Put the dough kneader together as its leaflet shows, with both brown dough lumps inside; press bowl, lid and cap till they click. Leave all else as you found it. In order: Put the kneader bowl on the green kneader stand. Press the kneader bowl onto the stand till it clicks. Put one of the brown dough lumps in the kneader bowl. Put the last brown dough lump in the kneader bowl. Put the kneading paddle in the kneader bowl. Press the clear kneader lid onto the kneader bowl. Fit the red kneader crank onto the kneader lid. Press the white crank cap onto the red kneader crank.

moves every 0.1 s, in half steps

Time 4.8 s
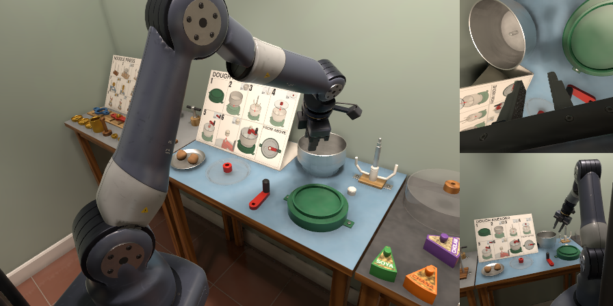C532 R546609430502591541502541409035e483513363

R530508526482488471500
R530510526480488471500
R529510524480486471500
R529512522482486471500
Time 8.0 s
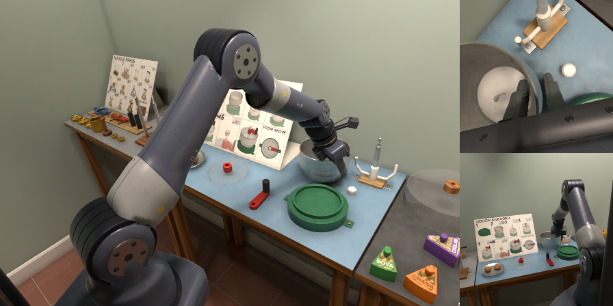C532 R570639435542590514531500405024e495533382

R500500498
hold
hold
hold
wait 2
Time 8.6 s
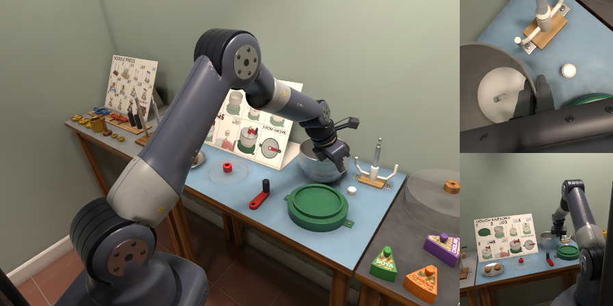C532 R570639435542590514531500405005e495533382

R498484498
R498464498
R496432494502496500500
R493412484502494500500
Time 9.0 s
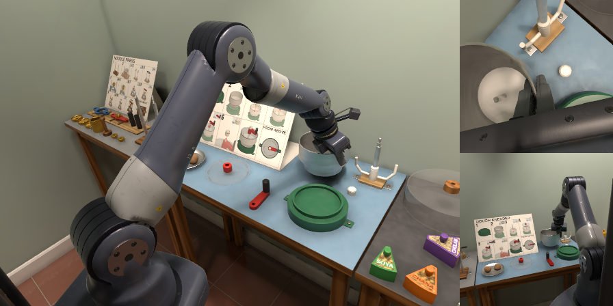C532 R570630434542590514533500406005e493529380

R485418459502494500500
R478442436502494500500
R473472414502494500500
R468492400500494500500
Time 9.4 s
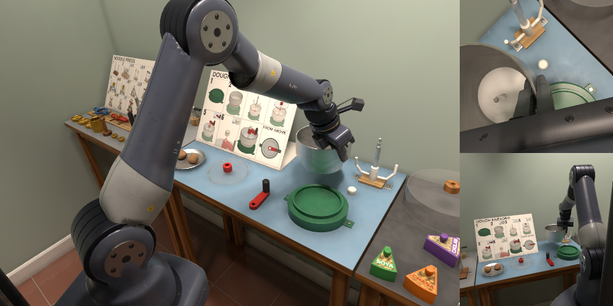C532 R565620419541590517538500407005e486518369

R464502396500494500500
R464502398500494500500
R468504402500494500500
R471508414500494500500
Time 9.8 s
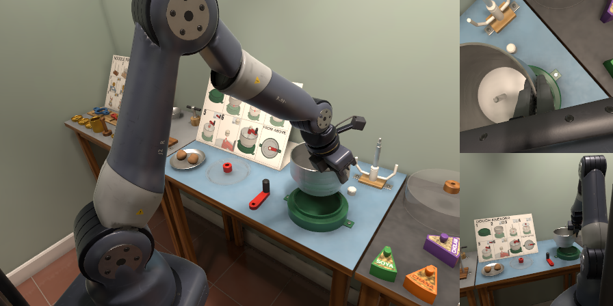C532 R558621397541589518542499409005e481510357

R480516439
R490518467500498502500
R495512488
hold
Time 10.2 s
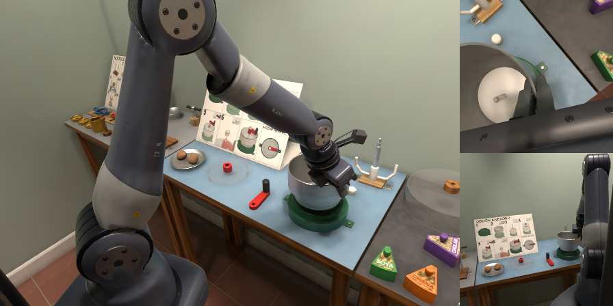C532 R556624391540590519544499410005e480509354

R498498502502500500500
hold
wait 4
R500498502
hold
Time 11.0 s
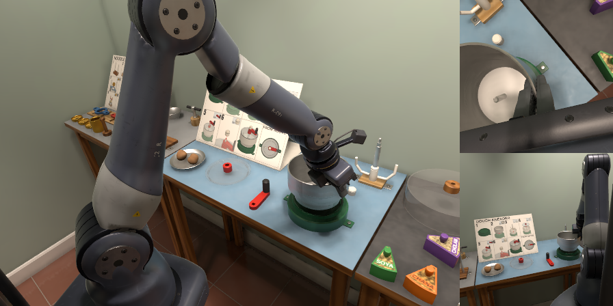C532 R556624391540590519544499410005e480509354

hold
R498498500
hold
R498504500
R500512500504500502500
R500518500
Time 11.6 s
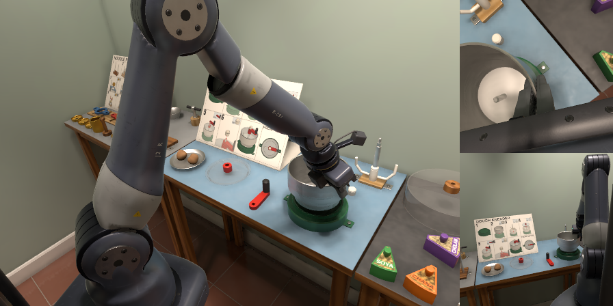C532 R556625391540590520544500410005e481509354

R500518500
R500518502
R498516502
R498512500500500500519
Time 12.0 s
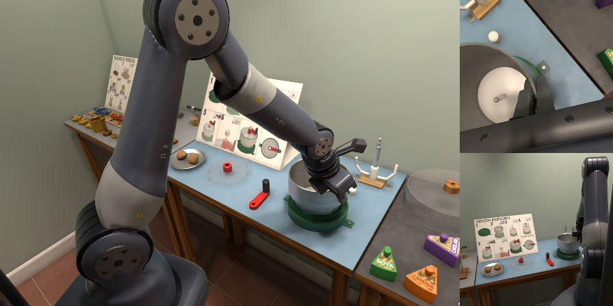C532 R557630391540590520544501410005e484511356

hold
hold
hold
hold
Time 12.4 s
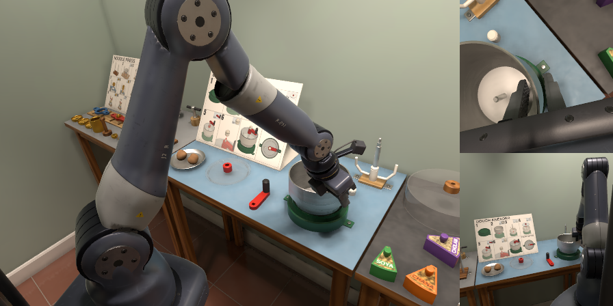C532 R556630392540590520544501410024e485512356

hold
R500484500498500502500
R498468498498500506500
R496446498495500510500
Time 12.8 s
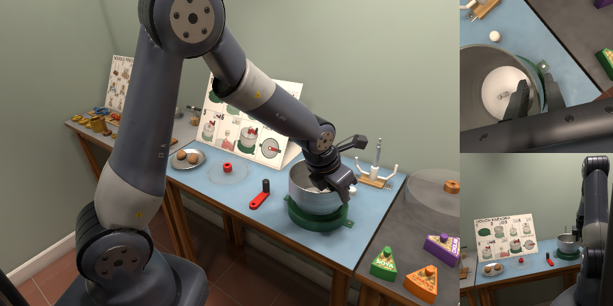C532 R556626391537591519544501410024e483510355

R494432500493500514500
R489436511491500515500
R480456527491500517476
R469486552491500519500
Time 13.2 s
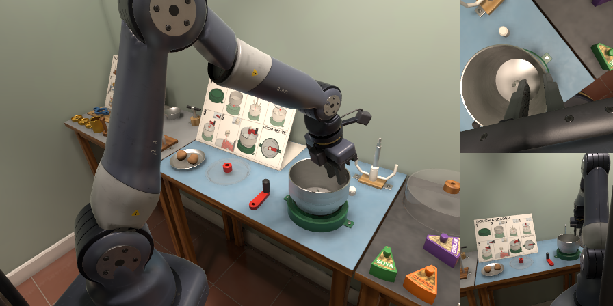C532 R553614396526596513544500410018e477508354

R462514570491500521500
R464546562489500521500
R476568539489500521500
R487572519493500516500
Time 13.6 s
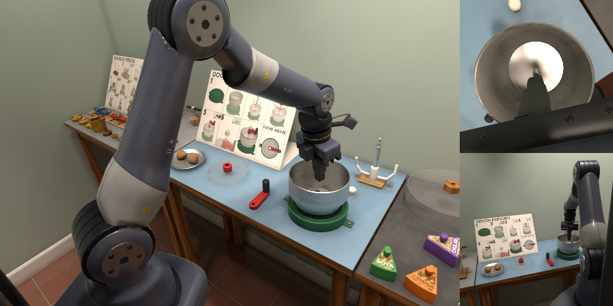C532 R546626407510599504544499410000e484514364

R496558504498500508500
R498540500
R498528498
R498520500
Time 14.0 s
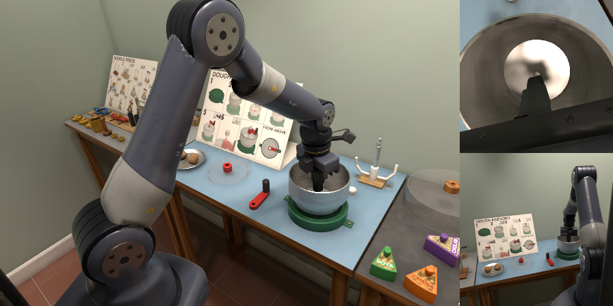C532 R546634407508600504544500410000e489518368

R500518500
R500526500500500502500
R500532498
R498532500
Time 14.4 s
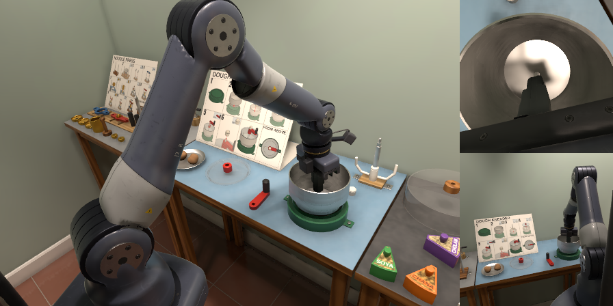C532 R546634407508600505544500410000e489519368

hold
hold
R498518498
R498500498
R498466500500496500500
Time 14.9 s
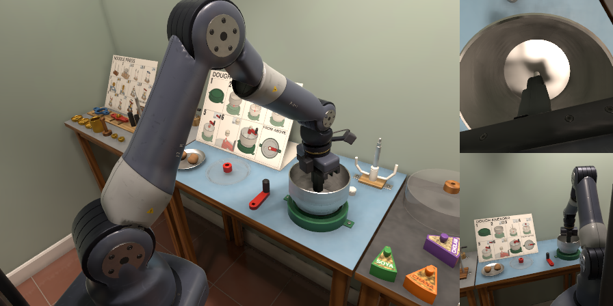C532 R546633407507600504544500410000e489519368

R496430502502490498500
R490420507504480498500
R479432515506470498540
R468450524508464499540
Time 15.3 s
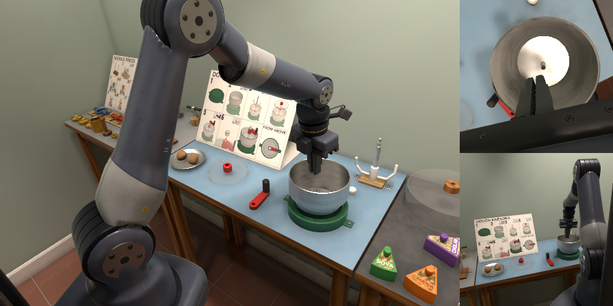C532 R543618410508599509559503419008e482512363

R458464531508464499540
R449474539508464501540
R443484543508464501534
R439494546508466499500
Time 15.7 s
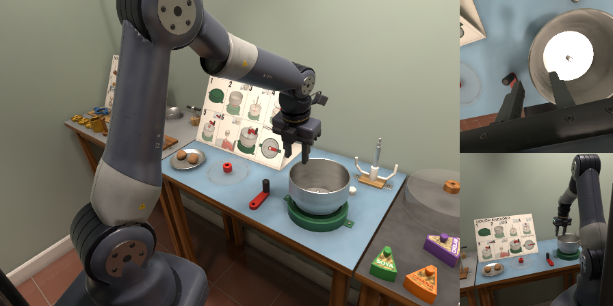C532 R532613419505598517579506439044e475509362

R433500552508466499500
R429504554508464499500
R426510556508464499500
R426512557508464499500
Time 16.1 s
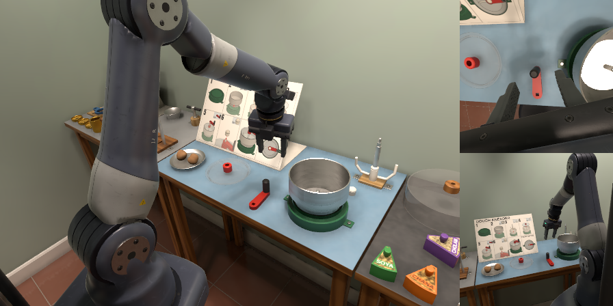C532 R518614429502597523591508459055e469508365

R422512557508464501500
R424512557508464501500
R424512557508464499500
R422512557508464499500
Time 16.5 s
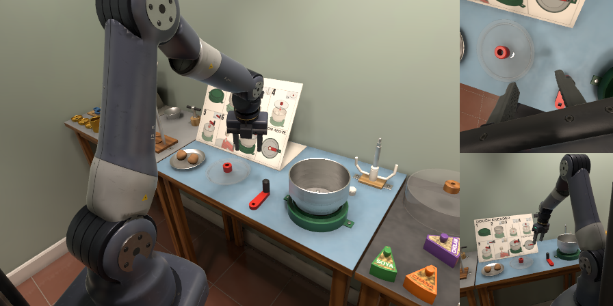C532 R499618444495596528599508489055e466508370

R422510555510466501500
R424510555510466501500
R424512555508464499500
R424512555508464499500
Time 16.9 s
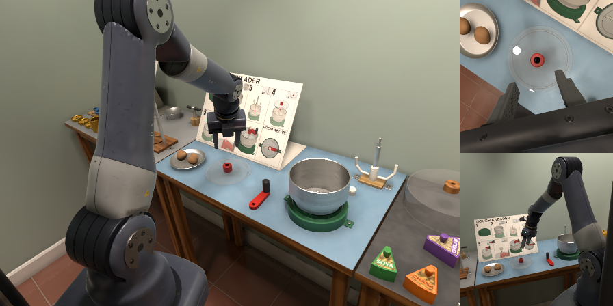C532 R482620456488594531598507516055e462510376

R426512556508464499500
R427514554508464499500
R429516554510464501500
R431522552510464501500
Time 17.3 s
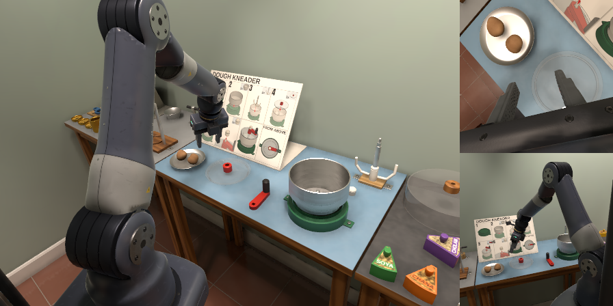C532 R466624468480592533590504543055e458514384

R435528548508466499500
R441534544508466499500
R447538539508466501500
R464538528506474500500
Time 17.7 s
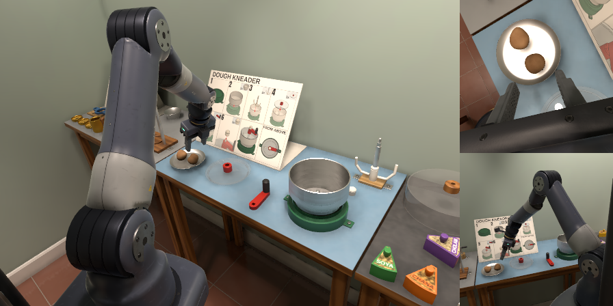C532 R453632477473591531577501564055e456522395

R481528515504486500500
R492516505502494500500
R498504502502498500500
R502498498
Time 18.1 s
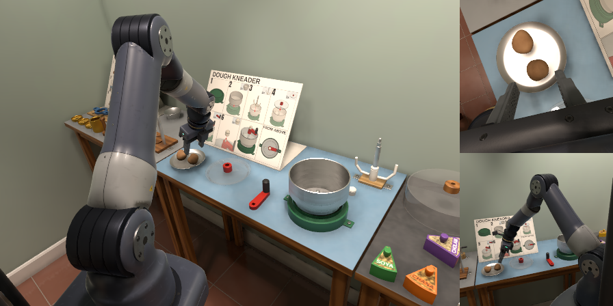C532 R452635479471590532574500568055e455525398

hold
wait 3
R502498496
hold
hold
